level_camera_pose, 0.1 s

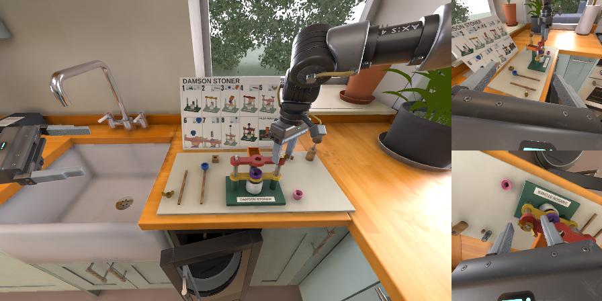R 176 324 391, 1 100 -1, -82 0 -57, 52. L -330 227 296, 89 21 41, 35 28 -90, 110. Base. Camera 510, 0 62 79, 100 0 0
R544581348501600499418500443052 L417557324589521541535528410110 B500500500

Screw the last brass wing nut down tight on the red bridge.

R544577348501600499420500440052 L422564327584538539531526408070
